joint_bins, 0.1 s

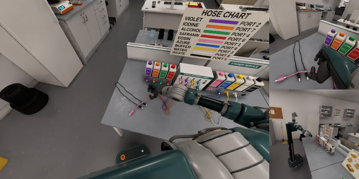R joints -8 72 -23 126 35 -35 71, 425 -204 947, 7 47 -88, 99 -12 2, 12, tips 17 28 107, 17 66 108, 6 43 74, -10 40 66, -21 39 59. Torso joints 806. Base. Head -15 56. Camera 120 -24 1515, 54 -14 -83, -26 -97 0

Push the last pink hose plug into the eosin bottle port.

147 123 110 123 155 128 91 33 128 128 128 128 128 128 128 128 128 128 128 128 128 128 128 128 128 128 128 128 128
